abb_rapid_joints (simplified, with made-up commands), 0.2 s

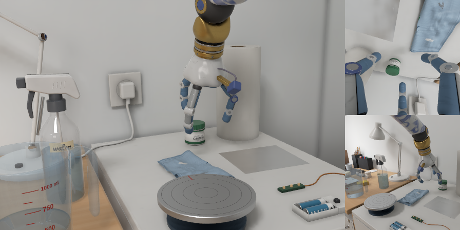R joints -9 59 4 56 -10 46 -57, 747 114 92, 33 -1 -94, 27 96 8, 95, tips 0 -60 147, 47 27 147, -46 26 147. Torso joints 470. Camera -17 459 308, 91 -33 -25, -35 -94 -3
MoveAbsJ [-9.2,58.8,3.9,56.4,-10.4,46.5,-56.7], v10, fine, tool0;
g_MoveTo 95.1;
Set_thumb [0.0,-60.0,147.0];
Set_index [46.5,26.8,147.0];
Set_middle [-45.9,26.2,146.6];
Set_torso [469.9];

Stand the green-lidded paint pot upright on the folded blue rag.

MoveAbsJ [-6.6,58.6,4.2,58.0,-9.4,37.5,-55.7], v200, fine, tool0;
g_MoveTo 84.4;
Set_thumb [0.0,-51.4,147.0];
Set_index [42.4,24.7,147.0];
Set_middle [-41.9,23.7,146.7];
